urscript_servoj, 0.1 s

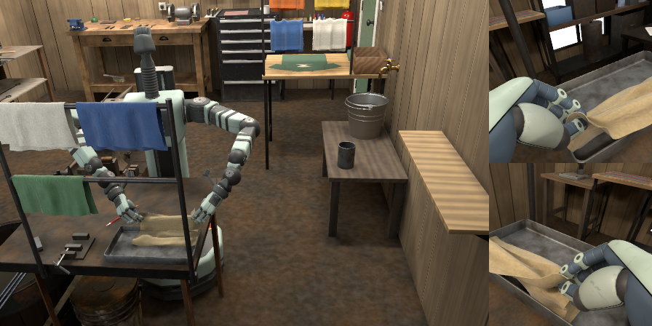R joints 115 25 35 102 -4 18 -5, 574 -28 800, 5 67 -74, 100 -2 5, 0, tips 12 42 101, 20 45 105, 3 46 105, -11 41 102. L joints 86 50 88 75 33 -22 -57, 616 183 812, -13 -63 -77, -97 25 -5, 0, tips 16 -38 102, 21 -48 105, 3 -48 105, -10 -43 103. Torso joints 592. Base. Camera 1912 309 1724, -88 4 -47, 7 100 -4
servoj([2.0057, 0.4359, 0.6039, 1.7879, -0.0709, 0.3084, -0.0918]) # right
rq_move(255) # right
set_thumb([0.012, 0.042, 0.101]) # right
set_index([0.020, 0.045, 0.105]) # right
set_middle([0.003, 0.046, 0.105]) # right
set_ring([-0.011, 0.041, 0.102]) # right
servoj([1.4935, 0.8697, 1.5319, 1.3067, 0.5801, -0.3863, -0.9914]) # left
rq_move(255) # left
set_thumb([0.016, -0.038, 0.102]) # left
set_index([0.021, -0.048, 0.105]) # left
set_middle([0.003, -0.048, 0.105]) # left
set_ring([-0.010, -0.043, 0.103]) # left
set_torso([0.592])
set_base([0.000, 0.000, 0.0000])

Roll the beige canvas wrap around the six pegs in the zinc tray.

servoj([2.0177, 0.4261, 0.6124, 1.7473, -0.0276, 0.2395, -0.0383]) # right
set_thumb([0.016, 0.059, 0.091]) # right
set_index([0.016, 0.032, 0.098]) # right
set_middle([0.004, 0.039, 0.101]) # right
servoj([1.5088, 0.8212, 1.5157, 1.2338, 0.6042, -0.4108, -0.9840]) # left
set_thumb([0.016, -0.057, 0.092]) # left
set_index([0.017, -0.033, 0.098]) # left
set_middle([0.004, -0.040, 0.101]) # left
set_ring([-0.011, -0.043, 0.102]) # left
